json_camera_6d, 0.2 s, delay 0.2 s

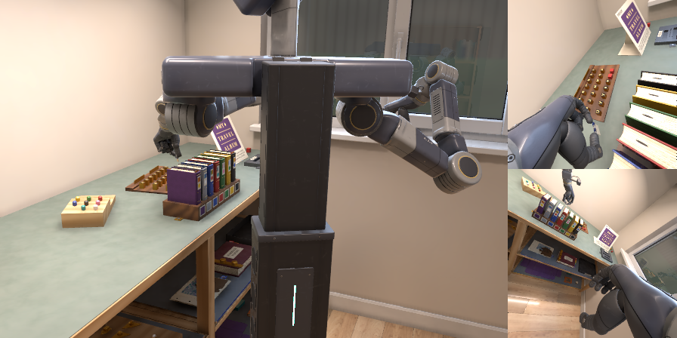R 431 -108 1488, -4 91 40, -72 -31 62, 50, tips 15 14 124, 21 79 125, 4 79 125, -13 80 122, -27 82 109. L -276 -39 1681, 20 94 28, 50 15 -85, 10, tips 17 -29 107, 18 -63 107, 6 -45 62, -10 -43 56, -22 -42 50. Base. Camera 590, 2 -96 -28
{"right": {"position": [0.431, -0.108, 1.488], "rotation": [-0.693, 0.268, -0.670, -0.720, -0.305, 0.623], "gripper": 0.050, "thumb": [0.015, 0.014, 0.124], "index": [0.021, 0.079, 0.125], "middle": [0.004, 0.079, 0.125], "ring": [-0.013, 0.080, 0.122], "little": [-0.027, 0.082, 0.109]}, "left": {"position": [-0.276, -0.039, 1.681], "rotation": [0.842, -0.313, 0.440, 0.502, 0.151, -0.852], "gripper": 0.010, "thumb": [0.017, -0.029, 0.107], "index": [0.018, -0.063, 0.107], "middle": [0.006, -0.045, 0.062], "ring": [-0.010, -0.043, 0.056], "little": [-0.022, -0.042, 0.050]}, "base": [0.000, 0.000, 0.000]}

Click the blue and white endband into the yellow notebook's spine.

{"right": {"position": [0.431, -0.107, 1.488], "rotation": [-0.693, 0.267, -0.669, -0.720, -0.304, 0.624], "gripper": 0.050, "thumb": [0.015, 0.014, 0.124], "index": [0.021, 0.080, 0.125], "middle": [0.004, 0.079, 0.125], "ring": [-0.013, 0.080, 0.122], "little": [-0.027, 0.082, 0.109]}, "left": {"position": [-0.211, -0.070, 1.693], "rotation": [0.942, -0.294, 0.163, 0.225, 0.192, -0.955], "gripper": 0.000, "thumb": [0.017, -0.033, 0.105], "index": [0.019, -0.057, 0.105], "middle": [0.006, -0.045, 0.063], "ring": [-0.010, -0.043, 0.056], "little": [-0.021, -0.041, 0.051]}, "base": [0.000, 0.000, 0.000]}
